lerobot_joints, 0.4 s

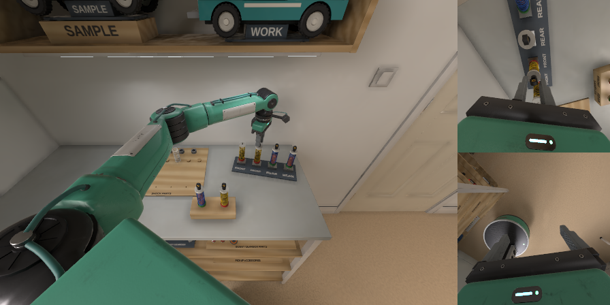R joints 11 78 -16 126 -102 93 -142, 413 -429 145, 0 0 -100, 0 -100 0, 110. L joints 81 30 -80 65 80 -92 123, 744 242 163, 0 0 -100, -100 1 0, 25. Torso joints 659. Base. Head 31 41. Camera 127 42 658, 64 38 -66, 51 -86 0
{"right_j1.pos": 11.5, "right_j2.pos": 78.1, "right_j3.pos": -15.8, "right_j4.pos": 125.5, "right_j5.pos": -101.9, "right_j6.pos": 93.4, "right_j7.pos": -142.0, "right_grip.pos": 100, "left_j1.pos": 81.0, "left_j2.pos": 30.0, "left_j3.pos": -79.9, "left_j4.pos": 64.8, "left_j5.pos": 80.3, "left_j6.pos": -91.7, "left_j7.pos": 123.2, "left_grip.pos": 22, "t1.pos": 659.0, "forward.pos": 0.0, "left.pos": 0.0, "turn_left.pos": 0.0, "pan.pos": 30.7, "tilt.pos": 41.4}

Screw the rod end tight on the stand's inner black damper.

{"right_j1.pos": 11.4, "right_j2.pos": 78.0, "right_j3.pos": -15.9, "right_j4.pos": 125.5, "right_j5.pos": -102.0, "right_j6.pos": 93.3, "right_j7.pos": -142.1, "right_grip.pos": 100, "left_j1.pos": 80.9, "left_j2.pos": 29.7, "left_j3.pos": -79.9, "left_j4.pos": 64.2, "left_j5.pos": 80.4, "left_j6.pos": -91.8, "left_j7.pos": 136.5, "left_grip.pos": 0, "t1.pos": 659.8, "forward.pos": 0.0, "left.pos": -0.1, "turn_left.pos": 0.0, "pan.pos": 30.5, "tilt.pos": 41.4}
